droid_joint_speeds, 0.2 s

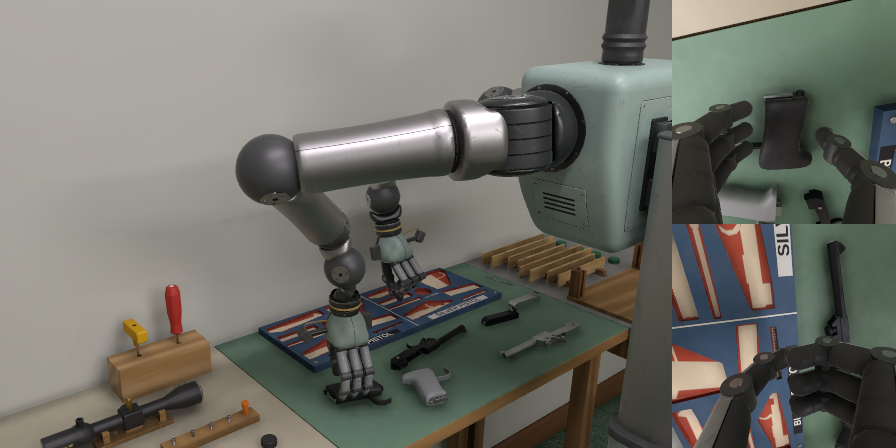R joints 86 -10 -117 58 -73 17 -20, 505 45 93, -18 -9 -98, -98 1 18, 0, tips 0 0 145, 23 11 108, 0 11 108, -23 11 108. L joints 83 63 -124 119 -54 -21 -55, 358 319 44, 0 -1 -100, 97 -26 1, 63, tips 0 41 145, 23 -39 146, 0 -39 146, -23 -39 146. Torso joints 887. Base. Camera -533 1021 739, 75 -58 -32, -61 -79 0

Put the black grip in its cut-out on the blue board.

[0.00, 0.00, 0.00, 0.00, 0.00, 0.00, 0.00, 1.00, 0.000, 0.000, 0.000, 0.000, 0.000, 0.000, 0.000, 0.000, 0.000, 0.000, 0.000, 0.000, -0.17, -0.08, -0.02, -0.16, 0.18, -0.05, -0.11, 0.50, 0.000, 0.000, 0.000, 0.000, 0.000, 0.000, 0.000, 0.000, 0.000, 0.000, 0.000, 0.000, 0.000, 0.000, 0.000, 0.00]
